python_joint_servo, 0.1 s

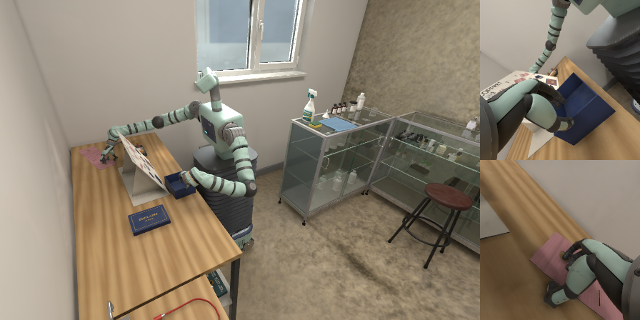R joints 60 44 -33 45 98 -66 0, 670 -325 -1, -7 19 -98, 95 30 -1, 31, tips 13 9 91, 13 69 91, 5 36 62. L joints 12 52 6 118 136 -100 -23, 366 243 86, 4 -31 -95, -7 95 -32, 30, tips 13 -18 104, 18 -61 105, 4 -60 105. Torso joints 234. Base. Camera 697 1247 864, -48 -71 -51, -84 54 5
right.servo_j([1.046, 0.771, -0.567, 0.780, 1.718, -1.148, -0.004])
right.gripper.move(0.031)
right.move_thumb(0.013, 0.009, 0.091)
right.move_index(0.013, 0.069, 0.091)
right.move_middle(0.005, 0.036, 0.062)
left.servo_j([0.214, 0.906, 0.106, 2.066, 2.367, -1.741, -0.399])
left.gripper.move(0.030)
left.move_thumb(0.013, -0.018, 0.104)
left.move_index(0.018, -0.061, 0.105)
left.move_middle(0.004, -0.060, 0.105)
torso.move(0.234)
base.move(0.000, 0.000, 0.000)

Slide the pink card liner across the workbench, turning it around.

right.servo_j([1.046, 0.764, -0.567, 0.767, 1.716, -1.142, -0.015])
right.gripper.move(0.032)
right.move_index(0.013, 0.070, 0.091)
right.move_middle(0.005, 0.037, 0.063)
left.servo_j([0.239, 0.935, 0.116, 2.077, 2.400, -1.739, -0.364])
left.move_thumb(0.012, -0.018, 0.104)
